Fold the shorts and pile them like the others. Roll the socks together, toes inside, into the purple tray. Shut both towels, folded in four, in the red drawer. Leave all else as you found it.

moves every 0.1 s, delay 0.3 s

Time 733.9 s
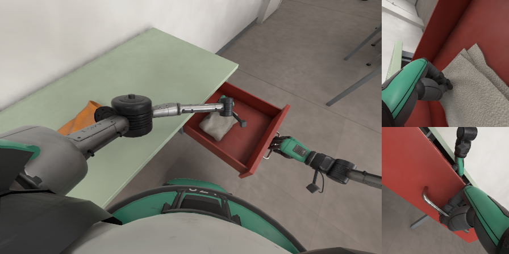C562 R592645301481589542429458556000t514539624i520550626m504547624r487553622l472549609e625542226 L538645354474594523435500424000t513448621i522454624m502451624r487453622l473451609e459570297 E509554

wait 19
L501494499
L500489496
L498487492
L496489488
L492494483
L488500480t503505502i499501499m502500500r500498500l500499500e483501502
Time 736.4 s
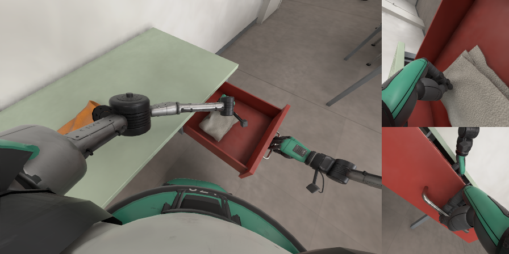C562 R592645301481589542429458556000t514539624i520550626m504547624r487553622l472549609e625542226 L538643352474594523435500424000t513448621i522454624m502451624r487453622l473451609e458569297 E509554

L490506484t502506502i500498501r500496500l500496500
L495508492t502495497i500504499m502503499
L499511497t502488494i500509497m501505498
L500510500t501498498i500503499m500502499
